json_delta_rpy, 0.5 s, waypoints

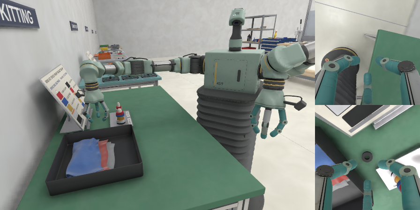R 597 -494 90, 0 0 -100, -97 23 0, 51, tips 0 -34 146, 28 17 146, -29 17 147. L 468 221 140, 17 0 -99, 99 0 17, 38, tips 0 27 146, 23 -13 146, -23 -13 146. Base. Camera 1137 245 481, -77 -53 -37, -55 83 -5

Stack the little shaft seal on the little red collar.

{"right": {"position": {"x": 2.5, "y": -0.4, "z": -75.5}, "rotation": {"roll": -0.1, "pitch": -0.1, "yaw": 0.0}, "thumb": {"thumb_x": 0.0, "thumb_y": -0.1, "thumb_z": 0.0}, "index": {"index_x": 0.3, "index_y": 0.2, "index_z": -0.1}, "middle": {"middle_x": -0.8, "middle_y": 0.6, "middle_z": 0.0}}, "left": {"position": {"x": 0.2, "y": 0.1, "z": -0.1}, "rotation": {"roll": 0.0, "pitch": -0.1, "yaw": 0.0}, "thumb": {"thumb_x": 0.0, "thumb_y": 0.5, "thumb_z": -0.2}, "index": {"index_x": -0.1, "index_y": 0.1, "index_z": 0.1}, "middle": {"middle_x": -0.1, "middle_y": 0.0, "middle_z": -0.1}}}
